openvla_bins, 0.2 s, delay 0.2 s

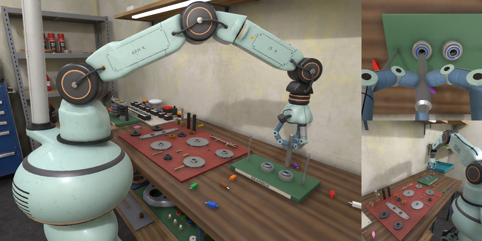R 372 87 735, 0 95 30, -14 -30 94, 10, tips 0 -12 132, 13 7 132, -10 7 132. Base. Camera 1246, 1 -95 -30

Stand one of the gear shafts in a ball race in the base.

128 129 128 128 128 128 36 128 128 128 128 128 128 128 128 128 128 128 128
